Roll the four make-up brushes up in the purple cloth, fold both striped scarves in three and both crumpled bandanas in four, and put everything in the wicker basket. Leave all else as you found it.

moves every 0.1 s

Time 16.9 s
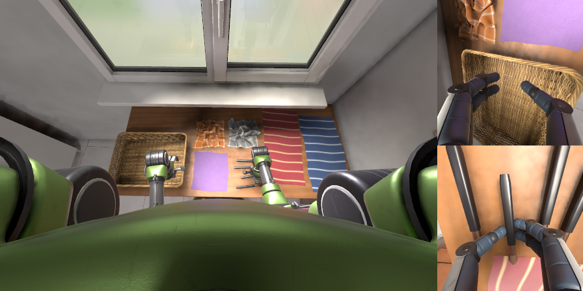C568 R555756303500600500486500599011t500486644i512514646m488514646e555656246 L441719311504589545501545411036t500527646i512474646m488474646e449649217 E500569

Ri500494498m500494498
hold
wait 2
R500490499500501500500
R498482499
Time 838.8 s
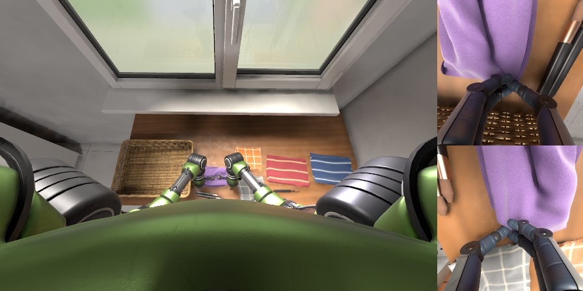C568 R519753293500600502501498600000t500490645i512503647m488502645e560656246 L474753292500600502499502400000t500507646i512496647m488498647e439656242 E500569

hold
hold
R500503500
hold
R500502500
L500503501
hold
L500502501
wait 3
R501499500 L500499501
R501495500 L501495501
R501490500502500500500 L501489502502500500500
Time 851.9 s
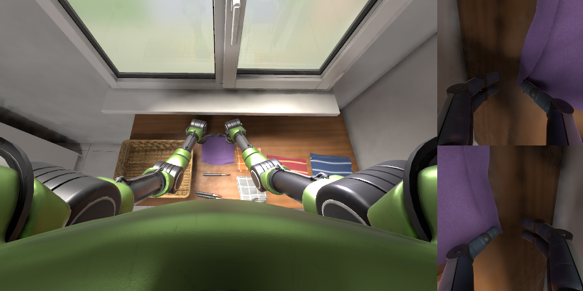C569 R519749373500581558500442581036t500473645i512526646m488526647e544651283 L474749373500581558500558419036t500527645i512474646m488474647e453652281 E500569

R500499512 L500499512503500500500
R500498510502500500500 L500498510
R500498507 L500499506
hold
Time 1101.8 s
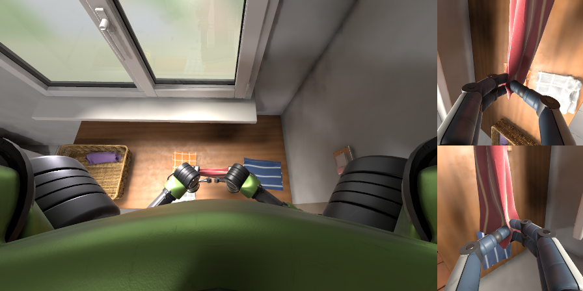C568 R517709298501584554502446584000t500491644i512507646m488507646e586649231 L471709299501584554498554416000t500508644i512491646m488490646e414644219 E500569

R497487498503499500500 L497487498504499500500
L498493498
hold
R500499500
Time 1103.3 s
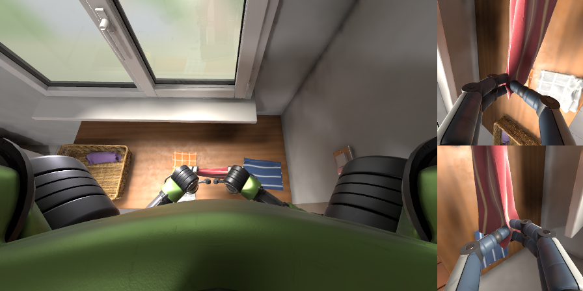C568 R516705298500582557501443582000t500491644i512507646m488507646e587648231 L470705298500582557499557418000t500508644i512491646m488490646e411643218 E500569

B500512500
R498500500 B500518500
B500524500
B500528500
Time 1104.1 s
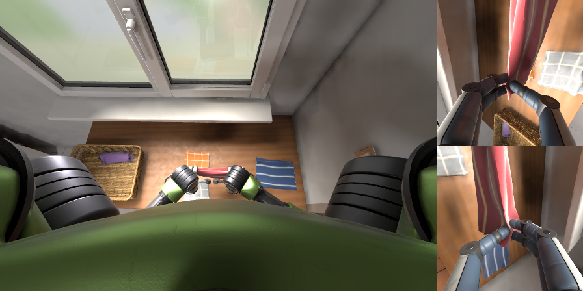C568 R516705298500582557501443582000t500491644i512507646m488507646e584648232 L470704298500582557499557418000t500508644i512491646m488490646e408643218 E500569

B500550501
B500553500
B500556500
B500560500
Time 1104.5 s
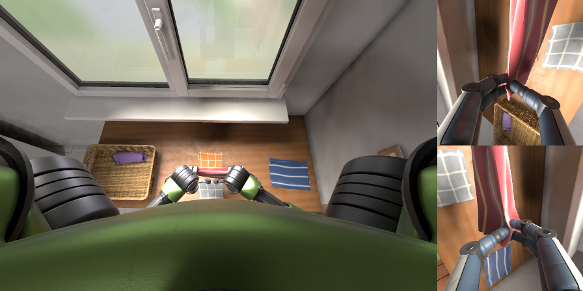C568 R516705298500582557501443582000t500491644i512507646m488507646e583648232 L470704298500582557499557418000t500508644i512491646m488490646e407643218 E500569

B499562500
B499564500
B500566500
B500567500
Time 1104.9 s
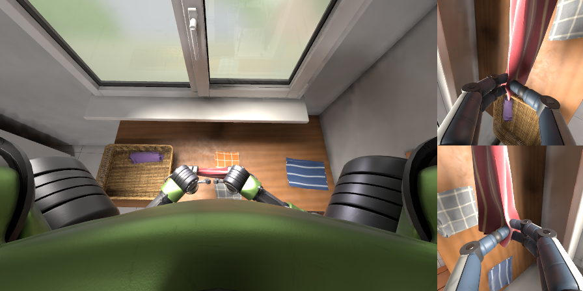C568 R516705298500582557501443582000t500491644i512507646m488507646e583648232 L470704298500582557499557418000t500508644i512491646m488490646e407643218 E500569

B500568501
B500569501
L500500500 B500569500
B500568500
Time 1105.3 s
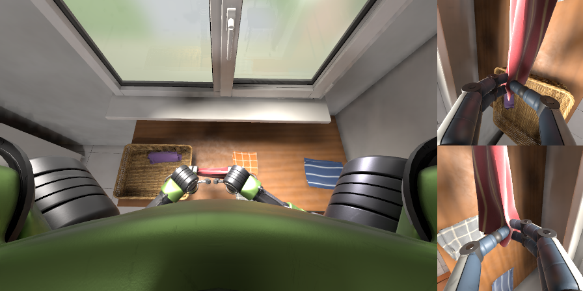C568 R516705298500582557501443582000t500491644i512507646m488507646e587648231 L470704298500582557499557418000t500508644i512491646m488490646e411643218 E500569

B500567500
B500566501
B500564501
B500562500
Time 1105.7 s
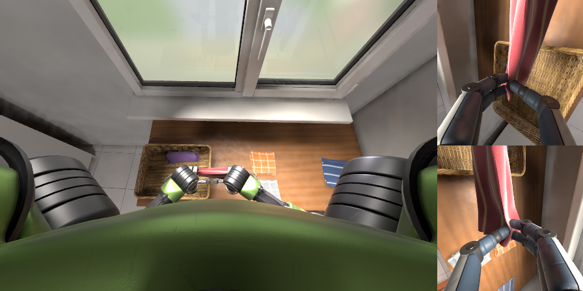C568 R516705298500582557501443582000t500491644i512507646m488507646e587648232 L471705298500582557499557418000t500508644i512491646m488490646e411643218 E500569

B499560500
B499557500
B500553500
B500550500
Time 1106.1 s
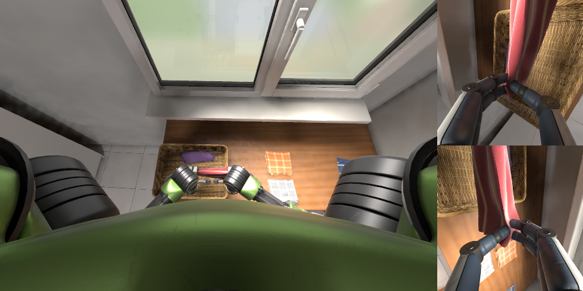C568 R516705298501582557501443582000t500491644i512507646m488507646e585648232 L471705298500582557499557418000t500508644i512491646m488490646e409643218 E500569

B500546500
B500542500
B500538500
B500534500
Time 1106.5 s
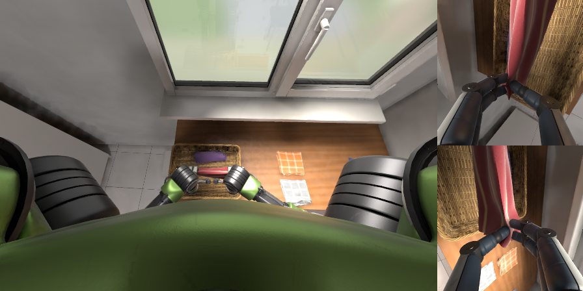C568 R516705298501582557501443582000t500491644i512507646m488507646e586648231 L471705298500582557499557418000t500508644i512491646m488490646e410643218 E500569

B500528501
B500523501
B500518500
B500513500
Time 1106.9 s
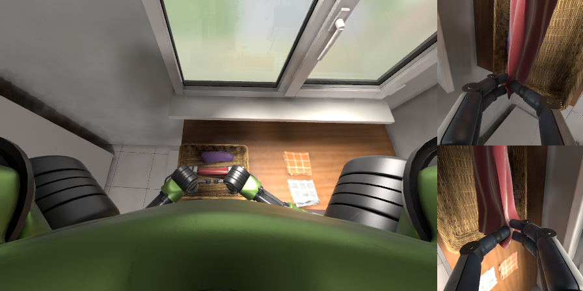C568 R516705298501582557501443582000t500491644i512507646m488507646e587648231 L471705298501582557499557418000t500508644i512491646m488490646e411643219 E500569

B500507500
hold
hold
R502502498 L502502498
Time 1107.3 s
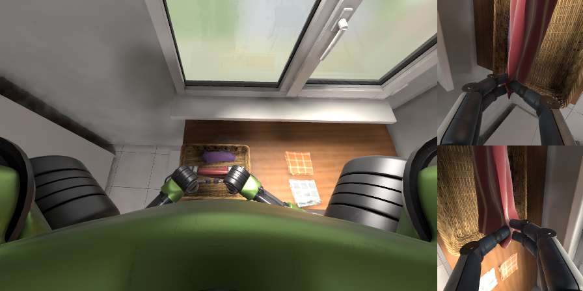C568 R516705298500582557501443582000t500491644i512507646m488507646e587648231 L471705298500582557499557418000t500508644i512491646m488490646e411643218 E500569

R501505496499500500500 L501505496499500500500
R501508493498500500500 L501509493498500500500
R501511491497500500500 L501512491497500500500
R502514489496500500500 L502514490496500500500
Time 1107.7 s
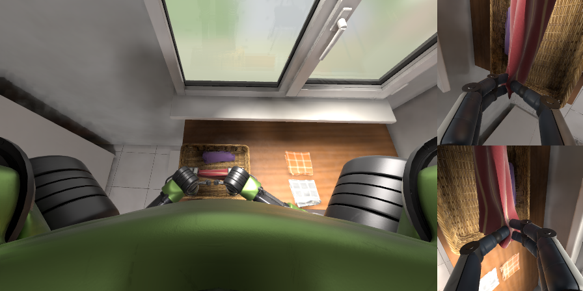C568 R516707296500583556501444583000t500491644i512507646m488507646e587648232 L471707297500583556499556417000t500508644i512491646m488490646e410643219 E500569

R502516489496500500500 L503515490496500500500
R503517489496500500500 L503516489496500500500
R503517489496500500500 L503517489496500500500
R502517489496500500500 L502518489496501500500
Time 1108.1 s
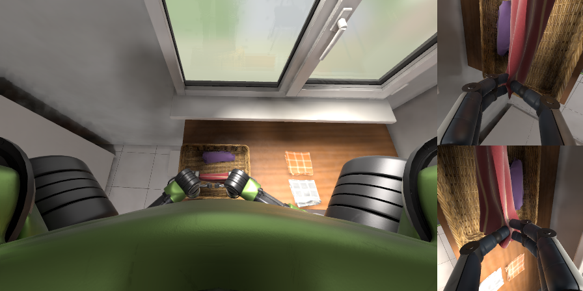C568 R517712292501585552501448585000t500491644i512507646m488507646e589648232 L472712293500585553499553415000t500508644i512491646m488490646e409643221 E500569

R501517489496500500500 L501517490496501500500
R501517490496500500500 L501517490496500500500
R501518490496500500500 L501517490496500500500
R500518490495500501500 L500518490495500500500
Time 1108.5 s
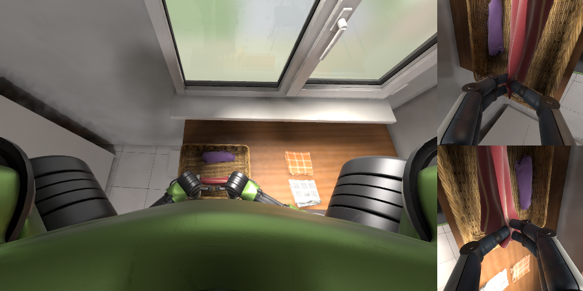C568 R517718289501587548501452587000t500491644i512507646m488507646e589647232 L472718289500587549499549413000t500508644i512491646m488490646e409644222 E500569

R500518490495500500500 L500519490495500500500
R500518490495500500500 L500519490495500500500
R500519490495500500500 L500519490495500500500
R500519491495500500500 L500519491495500500500
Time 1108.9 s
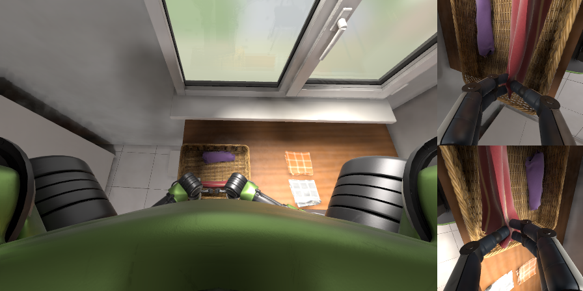C568 R517726285501590543501457590000t500491644i512507646m488507646e588648233 L472725285500590543498543410000t500508644i512491646m488490646e410644223 E500569

R500519492495500501500 L500519492494500500500
R500519494495500501500 L500518494494500499500
R500518497495500500500 L500518497495500499500
R500518501495500500500 L500518501495500500500
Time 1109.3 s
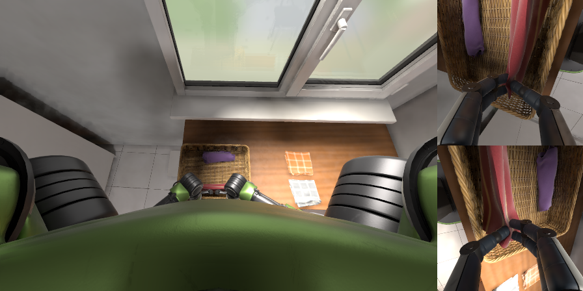C568 R517732283500593537501463593000t500491644i512507646m488507646e586649233 L472732283500593537499537407000t500508644i512491646m488490646e412645224 E500569

R500517506495500500500 L500518506496500500500
R501517510496500500500 L500517510496500500500
R500516513496500500500 L500516512496500500500
R500516513496500500500 L500515514496500500500
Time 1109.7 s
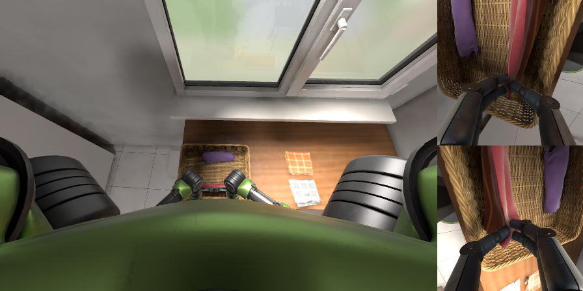C568 R517737285500594533501467594000t500491644i512507646m488507646e580651233 L472737285500594533499533406000t500508644i512491646m488490646e419648225 E500569

R500515514496500500500 L500515514496500500500
R501515514496500500500 L500515515496500500500
R500514515496500500500 L500515515496500501500
R500515515496500500500 L500514515496500501500
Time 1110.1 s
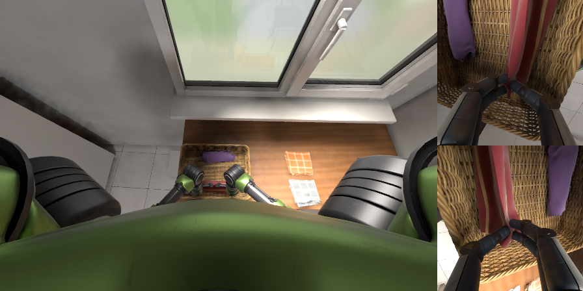C568 R517744290500596528501472596000t500491644i512507646m488507646e573653235 L472743291500596528499528404000t500508644i512491646m488490646e426651228 E500569

R500514515496500500500 L500514515495500500500
R501514515495500500500 L500514514495500500500
R501514515495500500500 L500515514495500500500
R500515515495500500500 L501515514495500500500
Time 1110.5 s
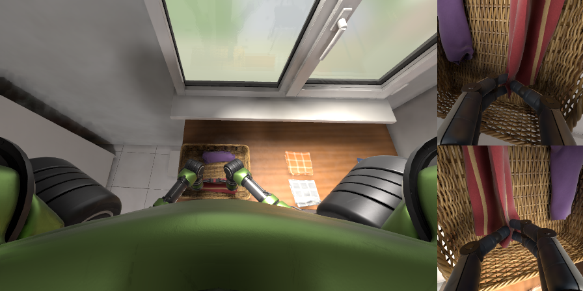C568 R517749295500597522501478597000t500491644i512507646m488507646e567655239 L472749296500597522498522403000t500508644i512491646m488490646e433653233 E500569

R500515514495500500500 L500515515495500500500
R500515514495500500500 L500514514495500500500
R500515514495500500500 L500514514495500501500
R500515513494500500500 L500515513494500501500
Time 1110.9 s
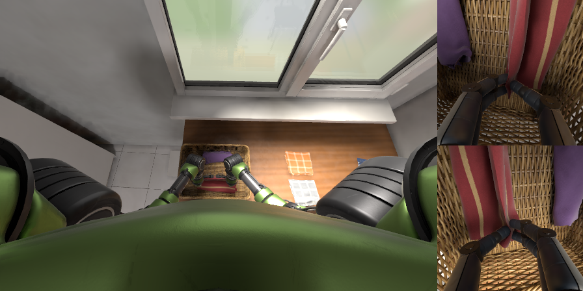C569 R517754300499599516501484599000t500491644i512507646m488507646e560656245 L472754300500599516498516401000t500508644i512491646m488490646e438655240 E500569

R500515512493500499500 L501516513493500500500
R500515511493500499500 L500515512492500500500
R500514510493500500500 L500514511492500500500
R501512508494500500500 L500512508494500500500
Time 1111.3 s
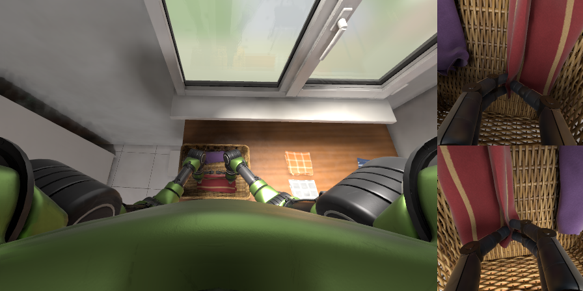C569 R517759303500600509501491600000t500491644i512507646m488507646e555656254 L472759304500600509498509400000t500508644i512491646m488490646e444656251 E500569

R501509506495500500500 L500509506495500500500
hold
L500502500
R500500499
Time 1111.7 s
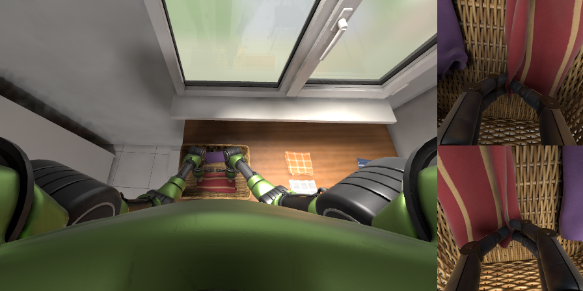C569 R518762305500600504501496600000t500491644i512507646m488507646e552656258 L472762306500600503498503400000t500508644i512491646m488490646e446656256 E500569

hold
hold
hold
hold
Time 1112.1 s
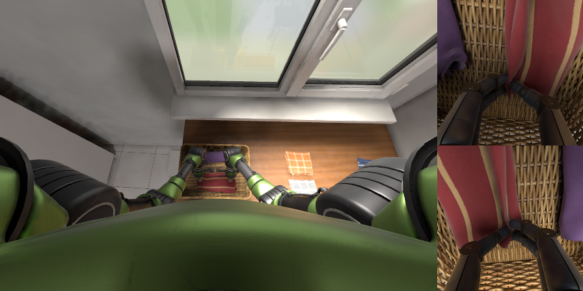C569 R518762305500600504501496600000t500491644i512507646m488507646e552656259 L472762306500600503498503400000t500508644i512491646m488490646e446656256 E500569

hold
R499500499
L500500499
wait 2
Lt500483491
Rt500508495i500494496m500495497 Lt500493495i500506496m500506496
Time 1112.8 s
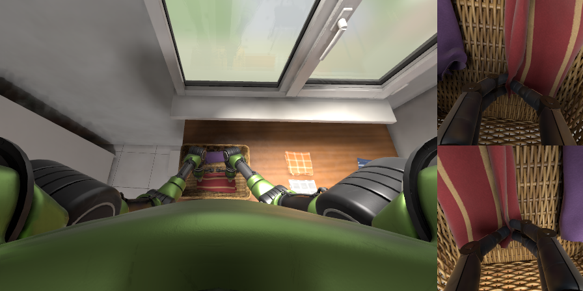C569 R517762305500600504501496600000t500491644i512507646m488507646e552656259 L472762306500600503498503400000t500508644i512491646m488490646e446656256 E500569

Rt500490500i500512500m500512500 Lt500511501i500489500m500490500
Rt500477502i500523501m500523501 Lt500524502i500478501m500479501
Rt500474502i500525501m500525501 Lt500526502i500476501m500477501
Rt500483502i500517501m500516501 Lt500517501i500484501m500485501
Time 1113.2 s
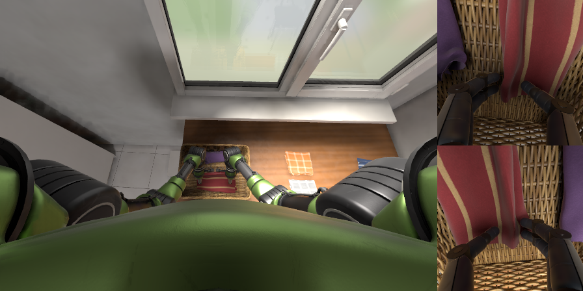C569 R517762305500600504501496600035t500473645i512525647m488526646e552656259 L472762306500600503498503400036t500527645i512474646m488474647e446656256 E500569

Ri500507500 Lt500506500i500493500m500494500
Rt500499500 Li500498500
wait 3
R500500500 L500500501
R500500502499500500500 L500500502
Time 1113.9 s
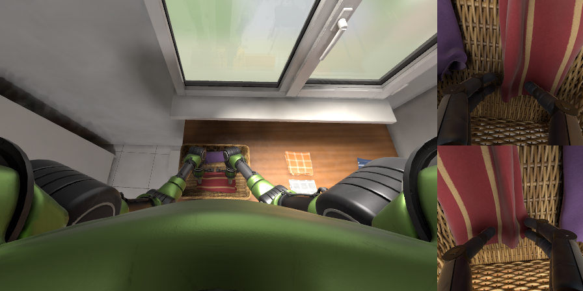C569 R517762305500600504501496600048t500467645i512532647m488532647e552656259 L472762306500600503498503400048t500533645i512468646m488468647e446656256 E500569

R500500503 L500500503
R500500503 L500500503499500500500
R500500503 L500500503
R500500503 L500500503
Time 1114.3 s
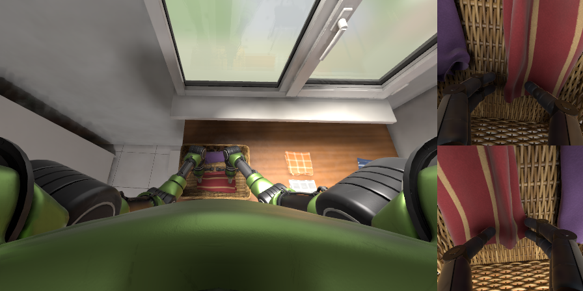C569 R517762307500600503501497600048t500467645i512532647m488532647e551656261 L472762307500600502498502400048t500533645i512468646m488468647e447656258 E500569

R500500503499500500500 L501499503
R501500503 L501499503
R501500503 L501499503499500500500
R500500503 L500500503
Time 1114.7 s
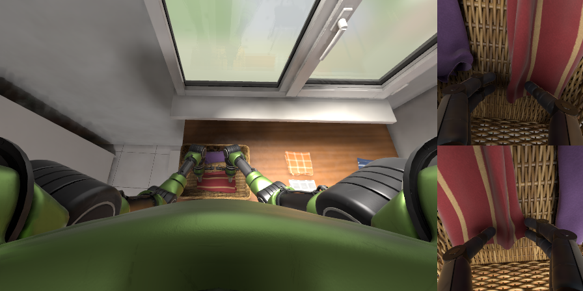C569 R517762308500600501501499600048t500467645i512532647m488532647e550656262 L473762309500600502498502400048t500533645i512468646m488468647e447656259 E500569

R500500504 L500500503
R500500504499500500500 L500500503
R500500503 L500499503499500500500
R500500503 L500499503
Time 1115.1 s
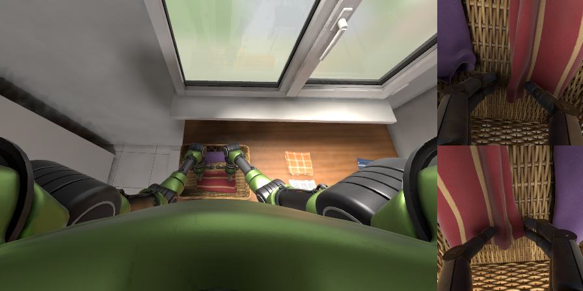C569 R517763309500600501501499600048t500467645i512532647m488532647e549655264 L472762310500600501498501400048t500533645i512468646m488468647e448656261 E500569

R500499503 L500499503
R500499503 L500500503
R500500502499500500500
hold
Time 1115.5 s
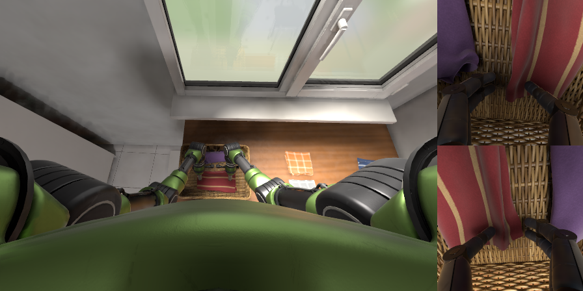C569 R517763310500600500501500600048t500467645i512532647m488532647e549655266 L472762311500600500498500400048t500533645i512468646m488468647e448656263 E500569

hold
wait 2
Lt500496500i500504500m500505500
R501499499 Lt500495500i500505500
Lm500505500
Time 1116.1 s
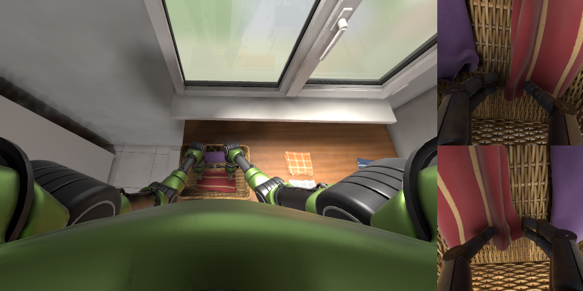C569 R517763310500600500501500600048t500467645i512532647m488532647e548655266 L472762311500600500498500400043t500530645i512470646m488471647e448656263 E500569

Lt500495500i500505500m500505500
Lt500495500i500505500m500505500
Li500505500m500505500
Lt500496500i500505500m500505500
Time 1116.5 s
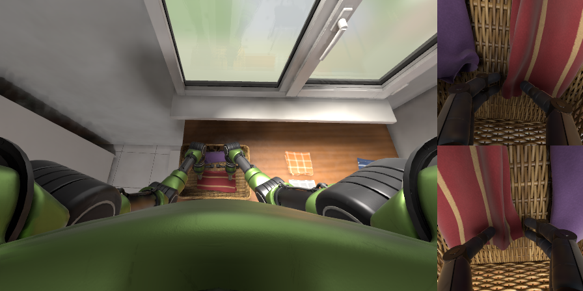C569 R518762310500600500501500600048t500467645i512532647m488532647e548655266 L472762311500600500498500400033t500525645i512475646m488476647e448656263 E500569

Lt500496500i500505500m500505500
Lt500496500i500505500m500505500
Lt500496500i500505500m500506500
Lt500496500i500505500m500506500
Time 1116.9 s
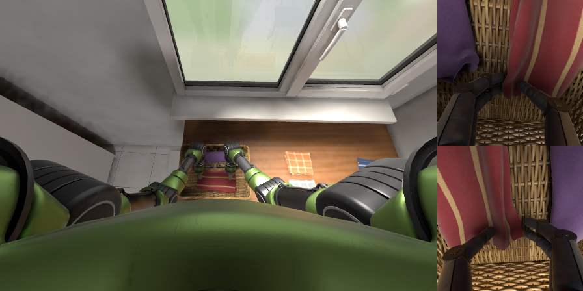C569 R518762310500600500501500600048t500467645i512532647m488532647e548655266 L472762311500600500498500400021t500520645i512482646m488482647e448656263 E500569

Lt500496500i500505500m500506500
Lt500496500i500505500m500506500
Lt500496500i500505500m500506500
Lt500496500i500505500m500506499
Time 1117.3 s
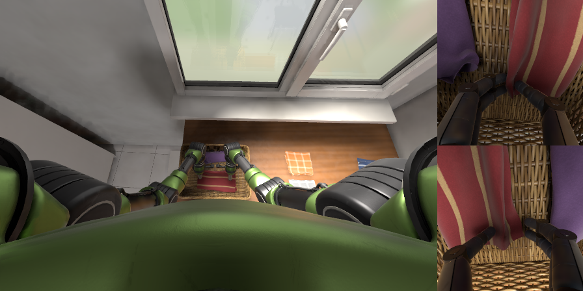C569 R518762310500600500501500600048t500467645i512532647m488532647e548655266 L472762311500600500498500400010t500516645i512487647m488489647e448656263 E500569

Lt500496500i500505500m500506499
Lt500495500i500505500m500506500
Lt500495500i500505500
Lt500495500i500505500m500506500
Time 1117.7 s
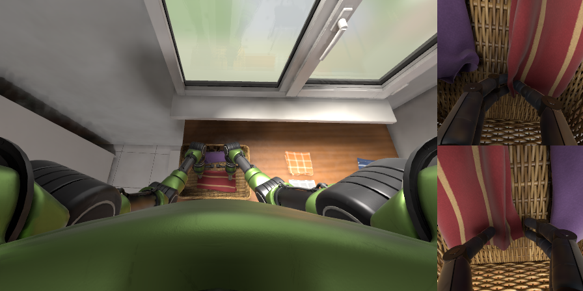C569 R518762310500600500501500600048t500467645i512532647m488532647e548655266 L472762311500600500498500400003t500512646i512492647m488493648e448656263 E500569

Lt500494500i500506500m500507499
Lt500498499i500507499
Lt500492497i500505498m500508497
Lt500483492i500511494m500514493
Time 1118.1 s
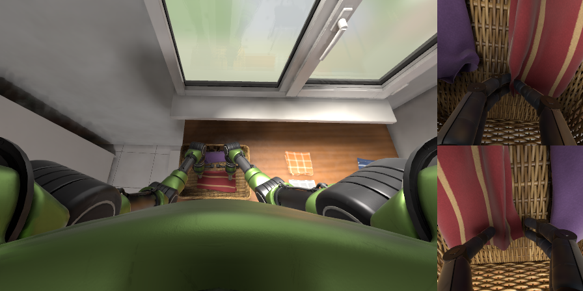C569 R518762310500600500501500600048t500467645i512532647m488532647e548655266 L472762311500600500498500400001t500513647i512495648m488495649e448656263 E500569

Lt500476488i500516491m500520490
Lt500474486i500518490m500521488
L500500498i500518491m500521489
hold
hold
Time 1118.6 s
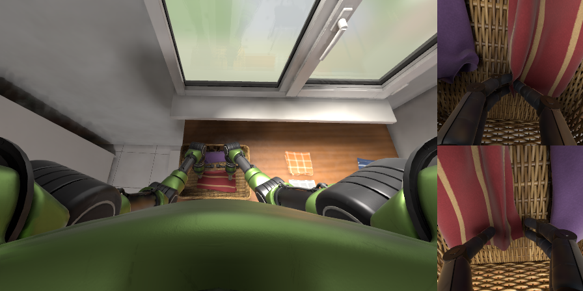C569 R518762310500600500501500600048t500467645i512532647m488532647e548655266 L472762311500600500498500400000t500512647i512495647m488495648e448656263 E500569

L500500498
L500500497
L501500497
L501500497
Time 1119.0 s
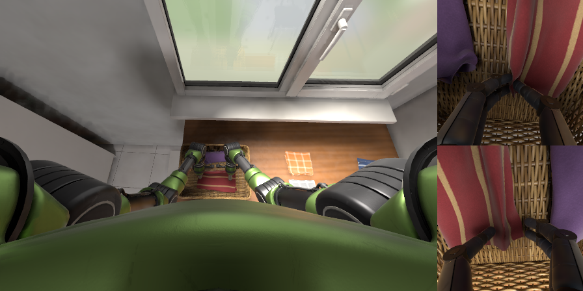C569 R518763310500600500501500600048t500467645i512532647m488532647e548655266 L473762310500600500498500400000t500512647i512495647m488495648e448656262 E500569

hold
L500500497
hold
L500500497
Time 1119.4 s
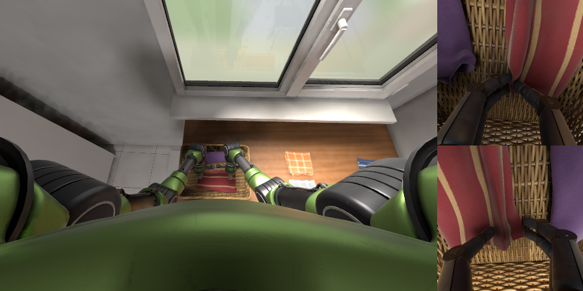C569 R518763310500600500501500600048t500467645i512532647m488532647e548655266 L473762310500600500498500400000t500512647i512495647m488495648e448656262 E500569

hold
L500500497
hold
hold
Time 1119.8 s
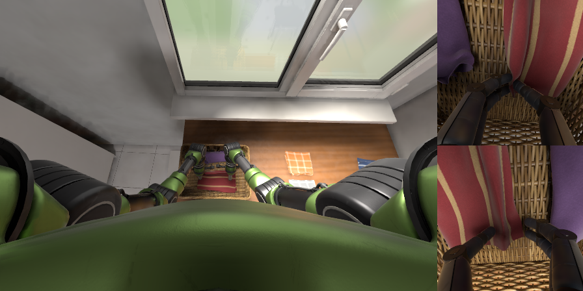C569 R518762310500600500501500600048t500467645i512532647m488532647e548655266 L473762309500600500498500400000t500512647i512495647m488495648e448656261 E500569

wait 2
L500499498501500500500
L500498498503500500500
L500496497506500500500
L501494497509500500500
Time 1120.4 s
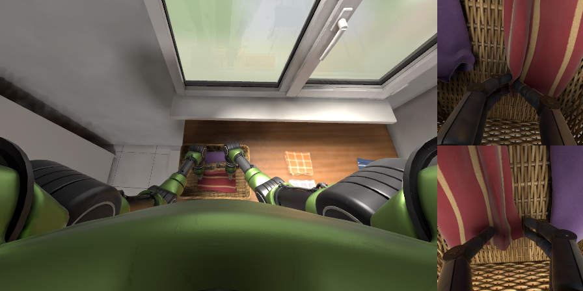C569 R518763310500600499501501600048t500467645i512532647m488532647e548655266 L473762309500600503498503400000t500512647i512495647m488495648e447656259 E500569

L500492496511500500500
L500491497513500500500
L500491498513500500500
L500491499513500500500
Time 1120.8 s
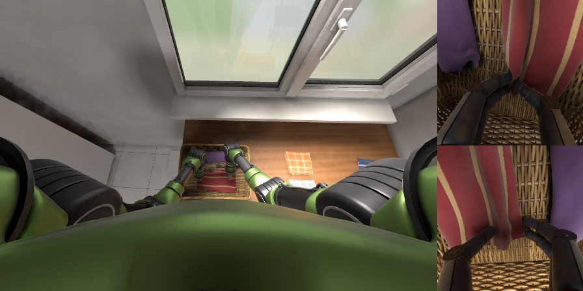C569 R518762310500600500501501600048t500467645i512532647m488532647e548655266 L473759308500599517498517401000t500512646i512495647m488495648e443656249 E500569

L500492499513500500500
L500492499512500500500
L500494499510500500500
L500495500508500499500
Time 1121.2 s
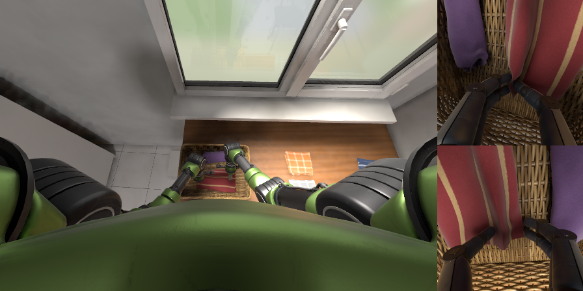C569 R518762311500600499501501600048t500467645i512532647m488532647e548655266 L473756309500595530498530405000t500512646i512495647m488495648e439656242 E500569

hold
L500498499
hold
hold
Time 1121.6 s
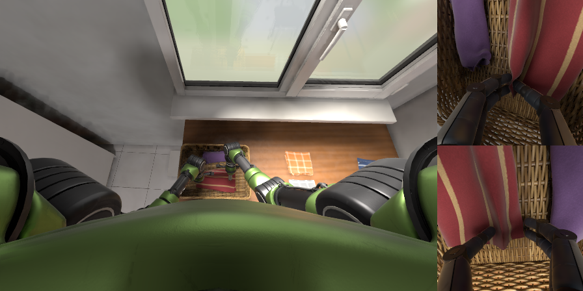C569 R518762311500600499501501600048t500467645i512532647m488532647e548655266 L473756309501594534499534406000t500512646i512495647m488495648e438655240 E500569

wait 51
L500498500502500500500
L500496502505500500500
L500494503509500500500
L501494504512500500500
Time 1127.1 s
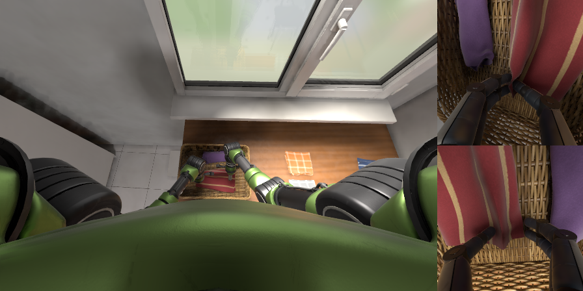C569 R518763311500600499501501600048t500467645i512532647m488532647e548655266 L473755310501592538499538408000t500512646i512495647m488495648e437655238 E500569

L500495503513500500500
L500497502514500500500
L500500500
L500503499506500500500t500475487
